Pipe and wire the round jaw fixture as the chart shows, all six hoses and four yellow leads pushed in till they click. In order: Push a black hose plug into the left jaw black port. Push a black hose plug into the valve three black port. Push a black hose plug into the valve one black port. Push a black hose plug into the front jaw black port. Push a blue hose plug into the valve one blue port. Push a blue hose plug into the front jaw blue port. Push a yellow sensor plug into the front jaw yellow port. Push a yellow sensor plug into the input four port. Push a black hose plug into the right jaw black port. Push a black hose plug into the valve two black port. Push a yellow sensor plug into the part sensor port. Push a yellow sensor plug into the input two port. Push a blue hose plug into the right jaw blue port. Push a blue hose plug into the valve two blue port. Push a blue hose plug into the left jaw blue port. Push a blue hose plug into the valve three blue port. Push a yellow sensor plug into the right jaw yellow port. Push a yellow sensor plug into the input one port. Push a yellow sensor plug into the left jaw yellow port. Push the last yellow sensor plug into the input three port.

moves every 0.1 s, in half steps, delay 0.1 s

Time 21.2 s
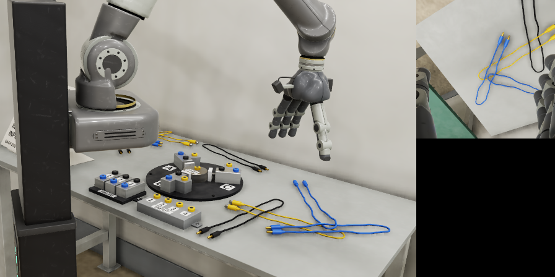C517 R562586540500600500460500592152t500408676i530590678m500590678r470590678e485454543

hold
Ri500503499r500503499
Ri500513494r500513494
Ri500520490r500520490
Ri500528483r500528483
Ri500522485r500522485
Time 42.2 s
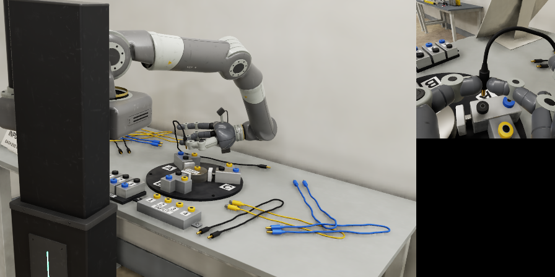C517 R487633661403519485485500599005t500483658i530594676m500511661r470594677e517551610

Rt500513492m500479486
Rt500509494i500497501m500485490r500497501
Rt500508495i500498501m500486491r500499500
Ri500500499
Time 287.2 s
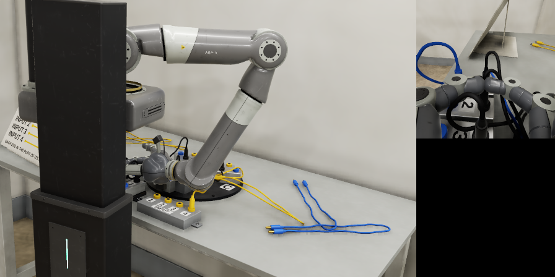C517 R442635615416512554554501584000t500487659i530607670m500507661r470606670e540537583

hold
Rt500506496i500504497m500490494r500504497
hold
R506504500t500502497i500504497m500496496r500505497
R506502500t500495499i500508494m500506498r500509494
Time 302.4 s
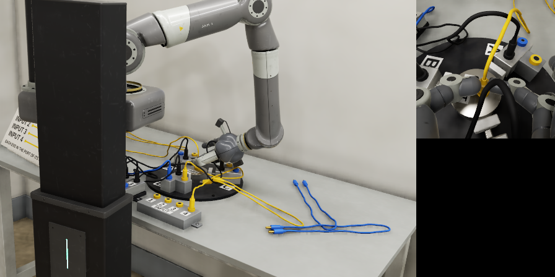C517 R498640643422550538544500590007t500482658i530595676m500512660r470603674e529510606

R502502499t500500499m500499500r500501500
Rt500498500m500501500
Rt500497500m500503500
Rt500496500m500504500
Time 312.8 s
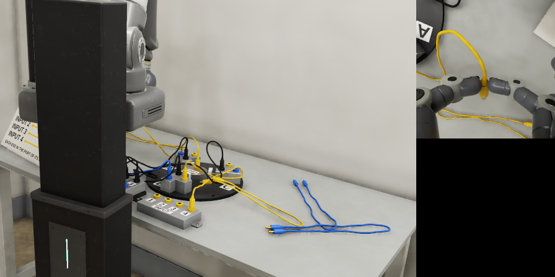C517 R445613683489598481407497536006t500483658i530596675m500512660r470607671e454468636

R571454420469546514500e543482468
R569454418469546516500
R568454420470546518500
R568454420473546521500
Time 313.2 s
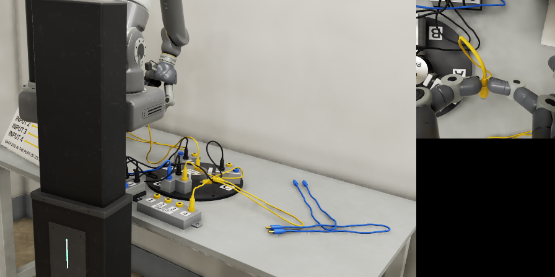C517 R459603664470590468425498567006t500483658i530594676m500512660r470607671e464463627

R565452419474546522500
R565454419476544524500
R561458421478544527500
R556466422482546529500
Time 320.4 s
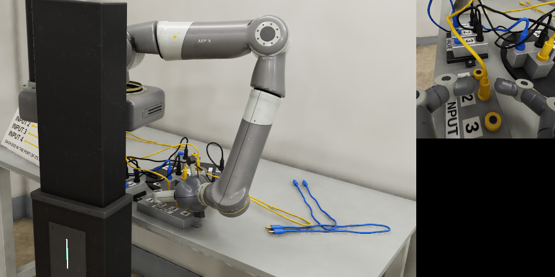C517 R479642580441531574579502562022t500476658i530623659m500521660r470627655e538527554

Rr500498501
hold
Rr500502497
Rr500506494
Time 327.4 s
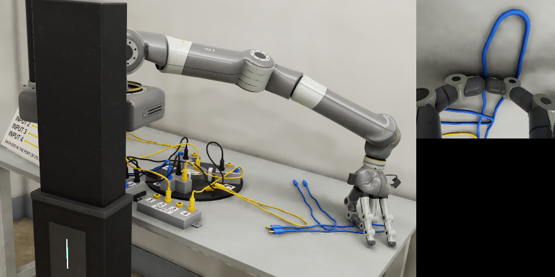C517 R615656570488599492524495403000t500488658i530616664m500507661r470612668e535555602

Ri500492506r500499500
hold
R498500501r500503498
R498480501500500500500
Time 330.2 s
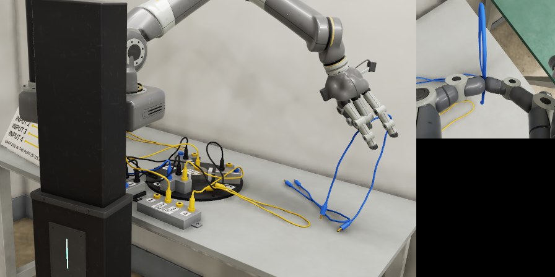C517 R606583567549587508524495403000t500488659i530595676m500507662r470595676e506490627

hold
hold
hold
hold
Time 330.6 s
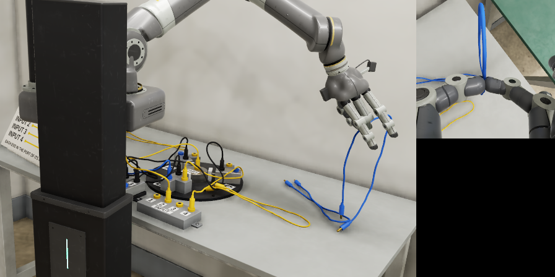C517 R606583567549587508524495403000t500488659i530595676m500507662r470595676e506490627

hold
hold
hold
hold
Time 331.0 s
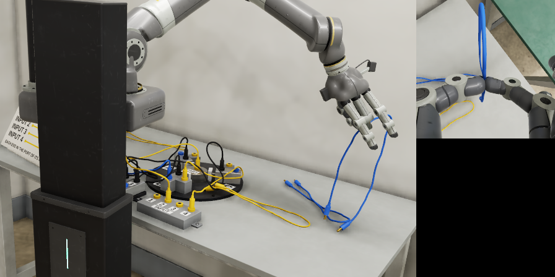C517 R606583567549587508524495403000t500488659i530595676m500507662r470595676e506490627

hold
hold
hold
hold
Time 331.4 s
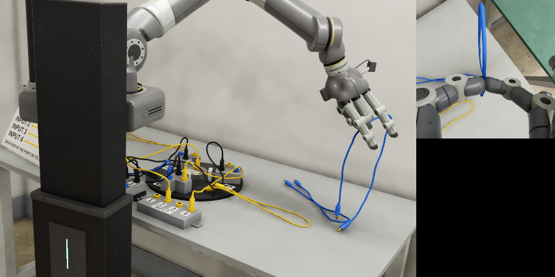C517 R606583567549587508524495403000t500488659i530595676m500507662r470595676e506490627

hold
hold
hold
hold
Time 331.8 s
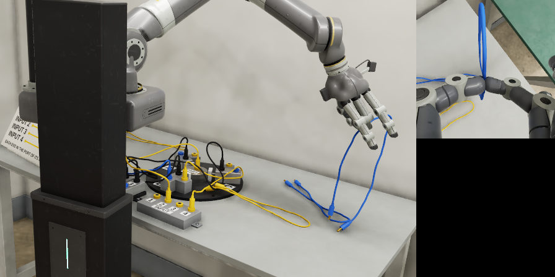C517 R606583567549587508524495403000t500488659i530595676m500507662r470595676e506490627

hold
hold
hold
hold
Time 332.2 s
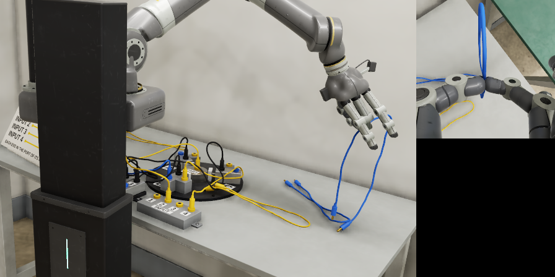C517 R606583567549587508524495403000t500488659i530595676m500507662r470595676e506490627

hold
hold
hold
hold
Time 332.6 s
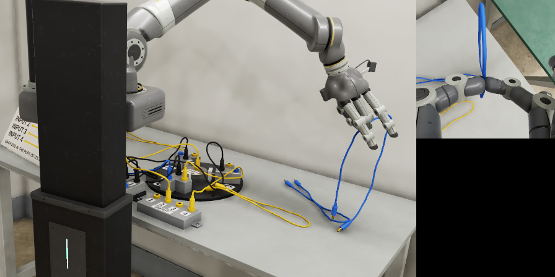C517 R606583567549587508524495403000t500488659i530595676m500507662r470595676e506490627

hold
hold
hold
hold
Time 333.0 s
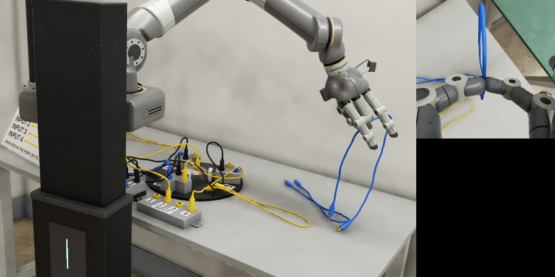C517 R606583567549587508524495403000t500488659i530595676m500507662r470595676e506490627

hold
hold
hold
hold
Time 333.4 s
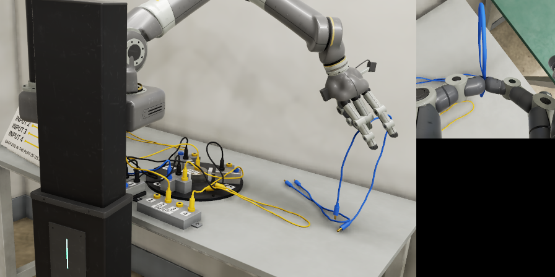C517 R606583567549587508524495403000t500488659i530595676m500507662r470595676e506490627

hold
hold
hold
hold
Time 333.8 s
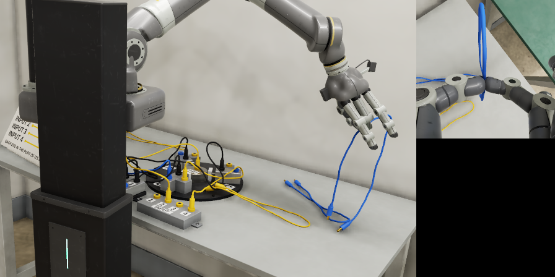C517 R606583567549587508524495403000t500488659i530595676m500507662r470595676e506490627

hold
hold
hold
hold
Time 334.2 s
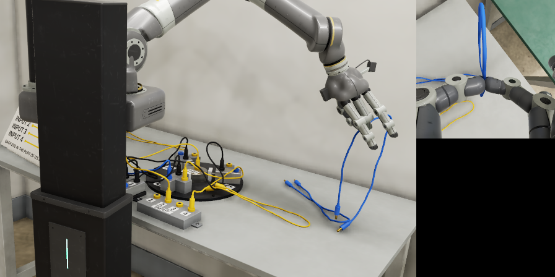C517 R606583567549587508524495403000t500488659i530595676m500507662r470595676e506490627

hold
hold
hold
hold
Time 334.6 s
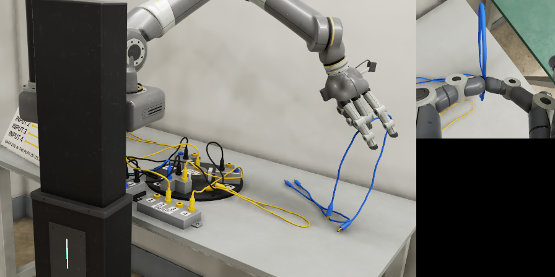C517 R606583567549587508524495403000t500488659i530595676m500507662r470595676e506490627

hold
hold
hold
hold
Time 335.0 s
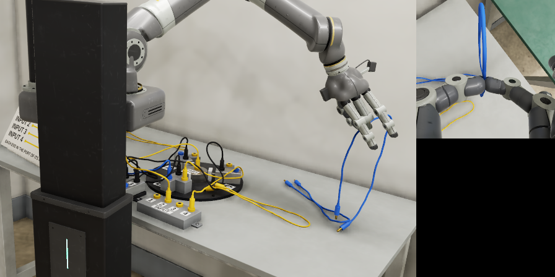C517 R606583567549587508524495403000t500488659i530595676m500507662r470595676e506490627

hold
hold
hold
hold
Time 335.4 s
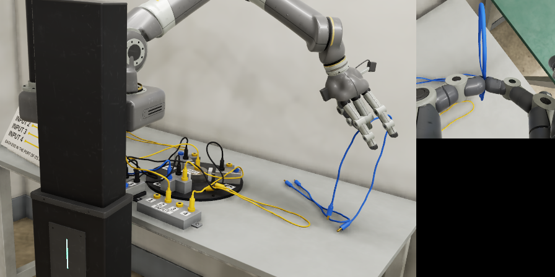C517 R606583567549587508524495403000t500488659i530595676m500507662r470595676e506490627

hold
hold
hold
hold
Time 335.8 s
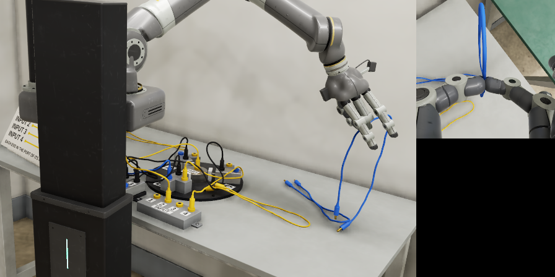C517 R606583567549587508524495403000t500488659i530595676m500507662r470595676e506490627

hold
hold
hold
hold
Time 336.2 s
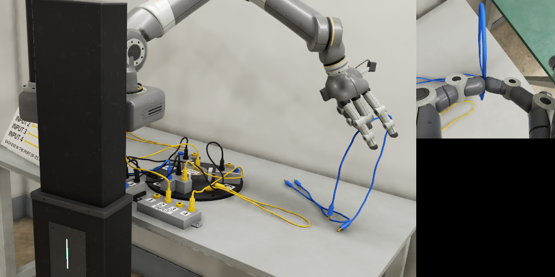C517 R606583567549587508524495403000t500488659i530595676m500507662r470595676e506490627

hold
hold
hold
hold
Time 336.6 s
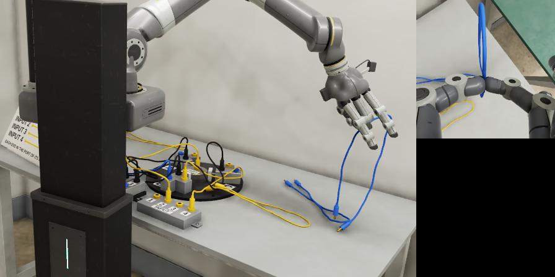C517 R606583567549587508524495403000t500488659i530595676m500507662r470595676e506490627

hold
Rt500509494
hold
hold
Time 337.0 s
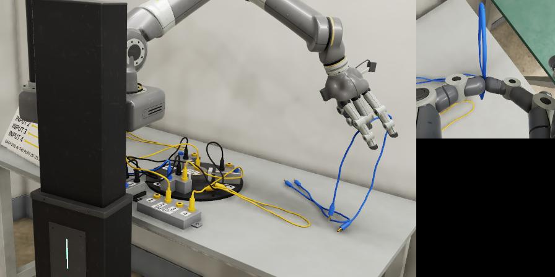C517 R606583567549587508524495403000t500488659i530595676m500507662r470595676e506490627

hold
hold
hold
hold
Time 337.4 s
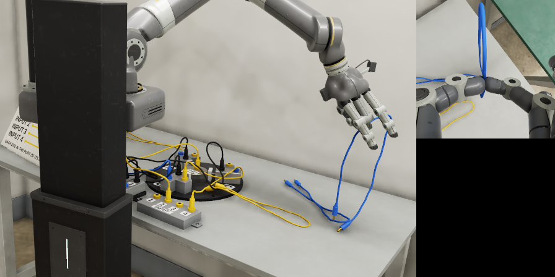C517 R606583567549587508524495403000t500488659i530595676m500507662r470595676e506490627

hold
hold
hold
hold
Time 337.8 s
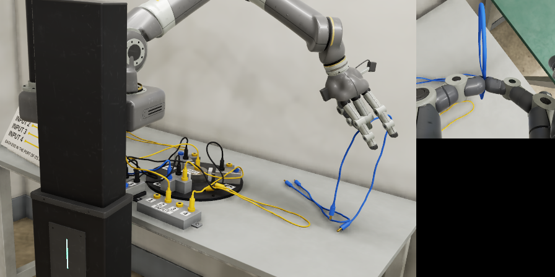C517 R606583567549587508524495403000t500488659i530595676m500507662r470595676e506490627

hold
hold
hold
hold
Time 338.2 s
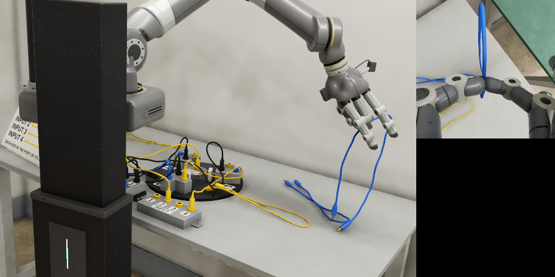C517 R606583567549587508524495403000t500488659i530595676m500507662r470595676e506490627

hold
hold
hold
hold
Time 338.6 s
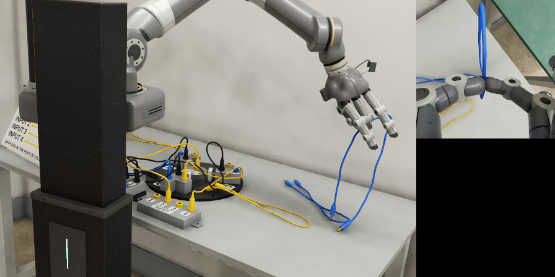C517 R606583567549587508524495403000t500488659i530595676m500507662r470595676e506490627

hold
hold
hold
hold
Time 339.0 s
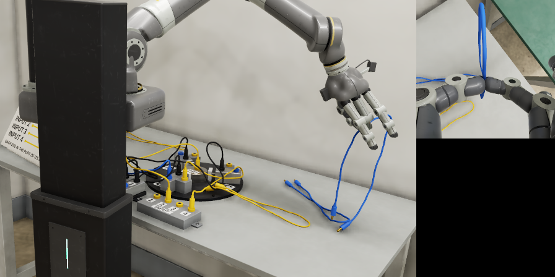C517 R606583567549587508524495403000t500488659i530595676m500507662r470595676e506490627

hold
hold
hold
hold
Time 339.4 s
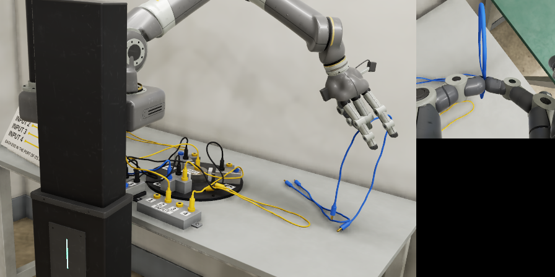C517 R606583567549587508524495403000t500488659i530595676m500507662r470595676e506490627

hold
hold
hold
hold
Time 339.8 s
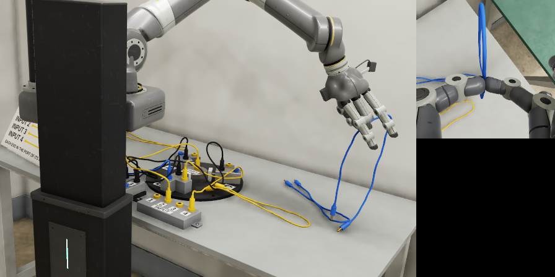C517 R606583567549587508524495403000t500488659i530595676m500507662r470595676e506490627

hold
hold
hold
hold
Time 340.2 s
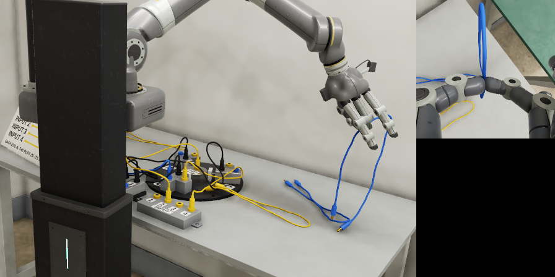C517 R606583567549587508524495403000t500488659i530595676m500507662r470595676e506490627

R497480487500504500500
R493462474500508500500
R488462462500512500500
R485474455500514500500
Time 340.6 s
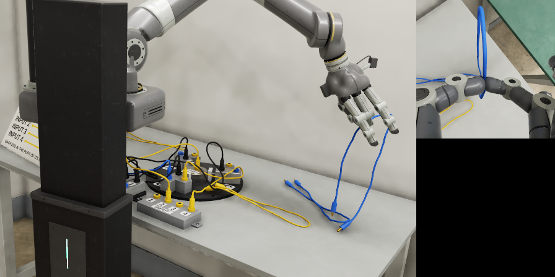C517 R605578563550587506520495402000t500488659i530595676m500507662r470595676e505487625

R482488449498514501500
R480496443498514501500e511504491
R480498443500516503500
R478500445500516503500
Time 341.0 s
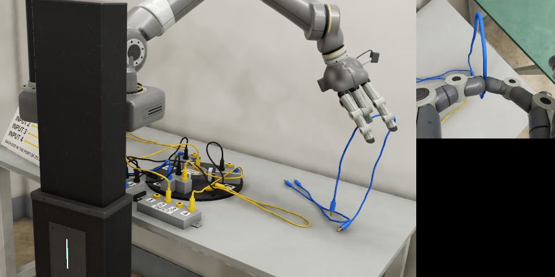C517 R601576551549587500509495401000t500488659i530595676m500507662r470595676e506487623

R478500445498516501500t500510494m500483489
R478500445498516501500t500509494m500485490
R478500445501516502500
R480500446501516502500
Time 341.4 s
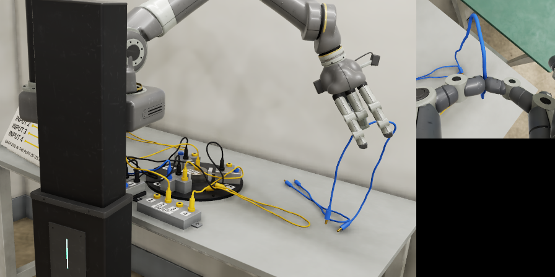C517 R596576539548588494497494400000t500488659i530595676m500507662r470595676e509487620

R482504449500514503500e519512489
R484512461498512504500
R496524483498506504500
R505534503500500503500
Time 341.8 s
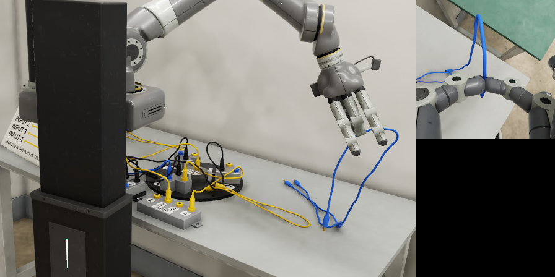C517 R592578529545589489487495401000t500488659i530595676m500507662r470595676e513490618

R509536511501498504500
R509538513500496506500
R512538516500494506500
R515538524501490507500
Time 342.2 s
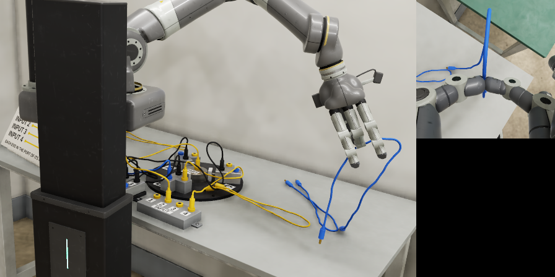C517 R594586531542590491490494401000t500488659i530595676m500507662r470595676e516494618

R525542534499482511500
R533546540499476514500
R537548545498476515500e525536492
R535548546498474515500t500510494m500483489e524544497
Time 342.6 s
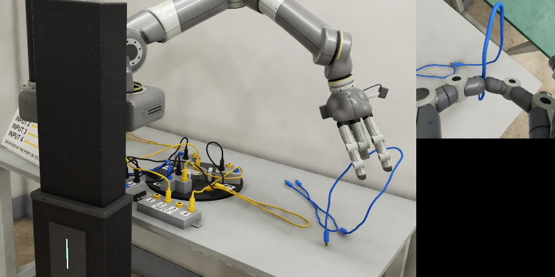C517 R600596539534594496504494400000t500488659i530595676m500507662r470595676e520501616

R534548548498474515500m500485490e523542496
R534550545498476515500
R534552545496476514500
R531556542496476514500t500509494
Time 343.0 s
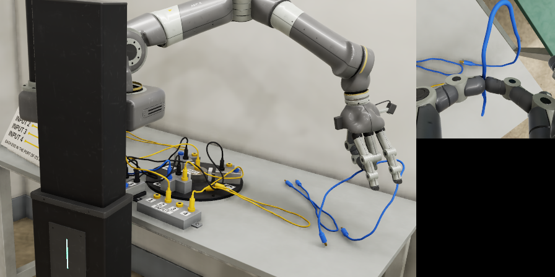C517 R608607549523597499524493403000t500488659i530595676m500507662r470595676e525510615

R530558540495476512500
R530558537495478512500t500510494m500483489
R529558539495480512500
R529560536492478512500m500485490
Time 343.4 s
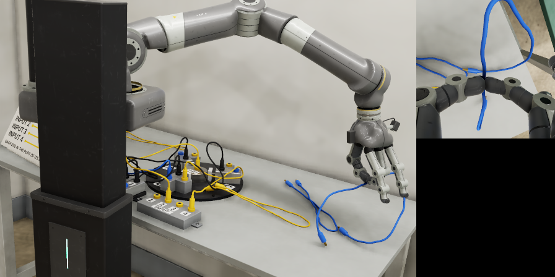C517 R615620558512599498542493409000t500488659i530595676m500507662r470595676e530521612

R529560536492478512500e516566488
R529560539494480511500e517570486
R529560539494480511500
R527560534492480509500t500511493m500482488
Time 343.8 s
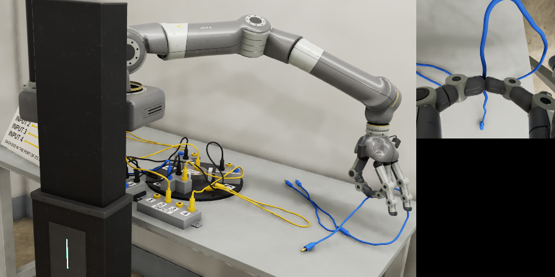C517 R621634566502600494557493418000t500488659i530595676m500507662r470595676e534537608

R524556527494482508500t500509494m500485490r500499500
R517550522495486507500t500511493m500482488
R514548519497490505500m500483489
R514548517498490504500t500510494i500499500m500484490
